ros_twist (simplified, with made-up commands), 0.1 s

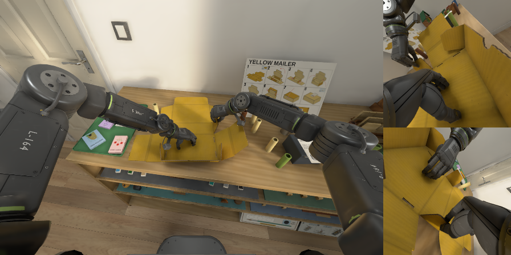R 631 -123 59, 30 -5 -95, 15 99 0, 0, tips 13 33 104, 15 43 105, 6 37 54, -8 33 49, -18 33 44. L 513 25 15, 1 0 -100, -33 94 -1, 55, tips 13 -5 105, 18 -73 105, 3 -74 105, -10 -74 102, -23 -74 92. Base. Head 0 49. Camera 130 -1 582, 66 0 -75, 0 -100 0

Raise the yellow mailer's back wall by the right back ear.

right_twist: {linear: {x: -0.053, y: -0.003, z: 0.029}, angular: {x: 0.02, y: -0.10, z: 0.00}}
right_gripper: {position: 0.000}
right_thumb: {thumb_x: 0.000, thumb_y: 0.000, thumb_z: 0.000}
right_index: {index_x: 0.000, index_y: 0.000, index_z: 0.000}
right_middle: {middle_x: 0.000, middle_y: 0.000, middle_z: 0.000}
right_ring: {ring_x: 0.000, ring_y: 0.000, ring_z: 0.000}
right_little: {little_x: 0.000, little_y: 0.000, little_z: 0.000}
left_twist: {linear: {x: 0.000, y: 0.000, z: 0.000}, angular: {x: 0.00, y: 0.00, z: 0.00}}
left_gripper: {position: 0.055}
left_thumb: {thumb_x: 0.000, thumb_y: 0.000, thumb_z: 0.000}
left_index: {index_x: 0.000, index_y: 0.000, index_z: 0.000}
left_middle: {middle_x: 0.000, middle_y: 0.000, middle_z: 0.000}
left_ring: {ring_x: 0.000, ring_y: 0.000, ring_z: 0.000}
left_little: {little_x: 0.000, little_y: 0.000, little_z: 0.000}
cmd_vel: {linear: {x: 0.000, y: 0.000}, angular: {z: 0.00}}
head: {pan: 0.00, tilt: 0.00}
